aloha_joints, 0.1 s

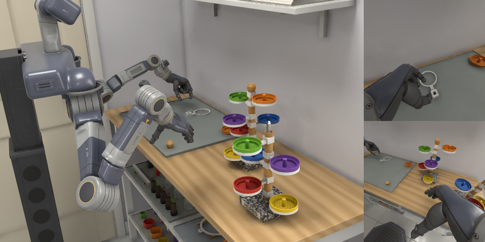R joints 94 55 -48 120 96 -104 22, 321 -288 1073, -13 47 -87, 99 12 -9, 96, tips 15 -12 123, 21 106 124, 4 106 125, -13 107 122, -28 104 102. L joints 50 62 -44 54 70 -70 -2, 639 378 957, 3 -47 -88, -100 -8 0, 22, tips 15 -21 124, 15 -73 126, 7 -44 74, -10 -40 66, -21 -39 60. Torso joints 585. Base. Camera -66 -1480 1631, 32 87 -37, 93 -37 -7
[0.876, 1.075, -0.776, 0.950, 1.215, -1.217, -0.039, 0.23, 0.015, -0.021, 0.124, 0.015, -0.073, 0.126, 0.007, -0.044, 0.074, -0.010, -0.040, 0.066, -0.021, -0.039, 0.060, 1.638, 0.951, -0.831, 2.102, 1.671, -1.816, 0.378, 1.00, 0.015, -0.012, 0.123, 0.021, 0.106, 0.124, 0.004, 0.106, 0.125, -0.013, 0.107, 0.122, -0.028, 0.104, 0.102, 0.585, 0.000, 0.000, 0.000]

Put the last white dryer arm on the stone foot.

[0.877, 1.074, -0.776, 0.950, 1.215, -1.217, -0.040, 0.23, 0.015, -0.021, 0.124, 0.015, -0.073, 0.126, 0.007, -0.044, 0.073, -0.010, -0.040, 0.066, -0.021, -0.039, 0.060, 1.639, 0.951, -0.831, 2.103, 1.672, -1.816, 0.380, 1.00, 0.015, -0.012, 0.123, 0.021, 0.106, 0.124, 0.004, 0.106, 0.125, -0.013, 0.107, 0.122, -0.028, 0.104, 0.102, 0.585, 0.000, -0.001, 0.001]
